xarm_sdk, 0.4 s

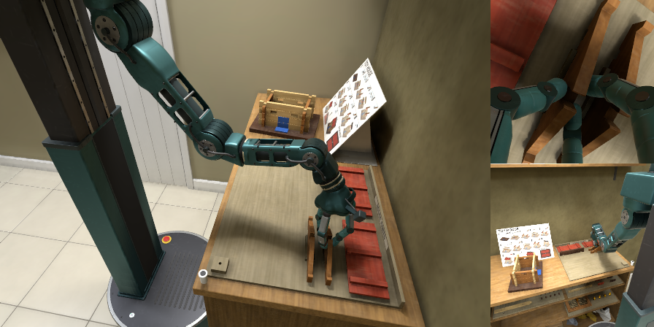R 615 -158 57, -1 -34 -94, -100 1 0, 18, tips 0 -14 153, 16 9 153, -16 9 153. Base. Camera 481 -676 704, -13 77 -62, 99 17 0
arm.set_servo_cartesian([615.2, -157.6, 56.8, 179.9, -19.7, -90.8])
arm.set_gripper_position(105)
arm.move_thumb(0.0, -14.3, 152.6)
arm.move_index(16.3, 9.4, 153.4)
arm.move_middle(-16.4, 9.5, 153.4)
base.move(0.0, 0.0, 0.0)

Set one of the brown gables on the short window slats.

arm.set_servo_cartesian([614.8, -157.6, 74.8, 179.9, -19.7, -90.8])
arm.set_gripper_position(17)
arm.move_thumb(0.0, -4.3, 148.2)
arm.move_index(10.2, 5.9, 150.6)
arm.move_middle(-10.2, 5.9, 150.6)
